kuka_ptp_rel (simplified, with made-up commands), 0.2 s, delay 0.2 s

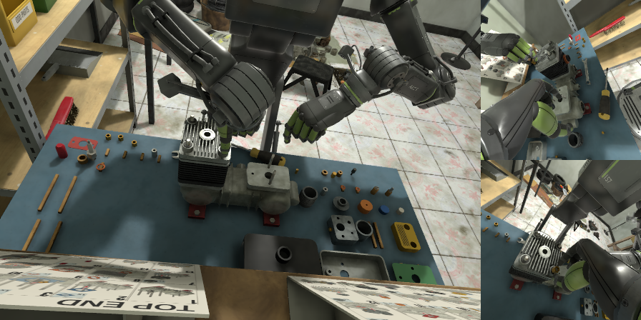R joints 88 19 -94 64 122 -106 -123, 465 -107 228, 0 1 -100, -99 17 0, 10, tips 15 29 124, 15 65 126, 6 43 74, -10 40 66, -22 39 60. L joints 39 40 -46 124 66 -77 -8, 371 74 182, 0 0 -100, -31 95 0, 39, tips 15 -10 124, 15 -84 125, 7 -43 74, -10 -40 66, -21 -39 60. Torso joints 461. Base. Camera 892 -154 662, -66 13 -74, -1 98 18

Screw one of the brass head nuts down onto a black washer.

R: PTP_REL {A1 0.00, A2 -0.09, A3 -0.01, A4 -0.08, A5 0.00, A6 -0.02, A7 0.02}
R: GRIP(9.7)
L: PTP_REL {A1 -0.03, A2 0.07, A3 0.05, A4 -0.01, A5 0.07, A6 0.05, A7 -0.08}
